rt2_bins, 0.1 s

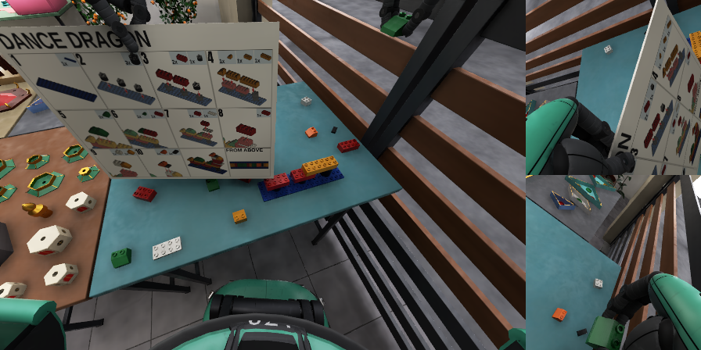R 545 -201 1132, 0 0 -100, 94 34 0, 26, tips 15 25 124, 23 66 125, 5 66 125, -10 43 56, -22 42 51. L 464 214 1129, -14 11 -98, -75 63 18, 0, tips 25 -41 124, 23 -54 127, 5 -41 119, -10 -43 56, -22 -42 51. Base. Head 3 44. Camera 162 5 1225, 57 4 -82, 5 -100 -1

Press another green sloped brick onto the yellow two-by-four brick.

0 128 128 128 128 128 128 227 128 128 128 128 128 128 128 128 128 128 128 128 128 128 128 141 118 124 128 128 139 255 128 128 128 128 128 128 128 128 128 128 128 128 128 128 128 128 128 128 128 128
